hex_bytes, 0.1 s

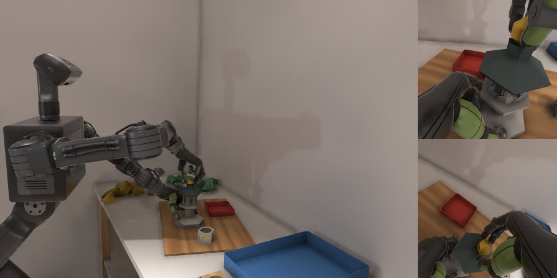R -61 383 1180, -3 100 3, 96 3 27, 28, tips 15 26 124, 24 70 126, 5 68 125, -10 41 58, -22 40 53. L -75 530 1197, 45 74 -50, -75 2 -66, 48, tips 21 -4 124, 18 -91 125, 6 -44 73, -10 -41 64, -21 -39 58. Base. Camera 569, 1 18 98, 100 -3 0

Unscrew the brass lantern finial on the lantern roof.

7FF7FC801805805A9CAFA80080080080080080080080080080080080080280C8207FB7FB7FE8008008008A3800800800800800800800800800800800800800800800800800800
